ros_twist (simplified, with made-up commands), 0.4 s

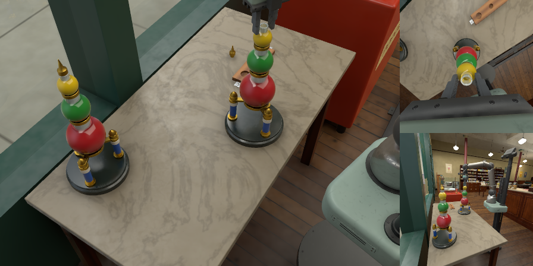R 485 79 399, 0 0 -100, -27 -96 0, 37. Base. Camera -106 814 1085, 49 -41 -77, -67 -74 -3

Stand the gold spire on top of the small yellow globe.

twist: {linear: {x: 0.015, y: -0.012, z: 0.064}, angular: {x: 0.00, y: 0.00, z: 0.00}}
gripper: {position: 0.037}
cmd_vel: {linear: {x: 0.000, y: 0.000}, angular: {z: 0.000}}
